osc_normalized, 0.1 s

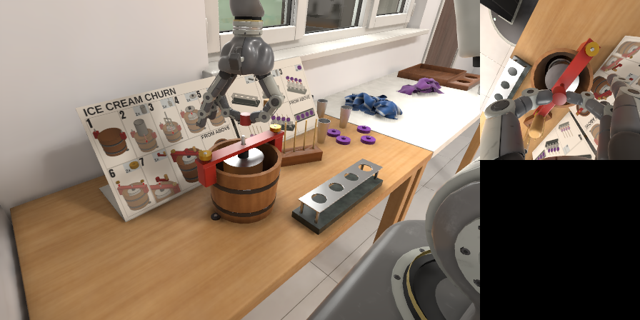R 530 -155 250, -5 8 -100, 87 50 0, 19, tips 0 -24 157, 30 95 176, 0 19 159, -30 95 177. Camera 102 248 503, 63 -57 -52, -67 -74 -1

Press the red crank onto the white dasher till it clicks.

[0.011, -0.003, -0.044, 0.000, 0.000, 0.000, 0.94, 0.000, 0.000, 0.000, 0.000, 0.000, 0.000, 0.000, 0.000, 0.000, 0.000, 0.000, 0.000]
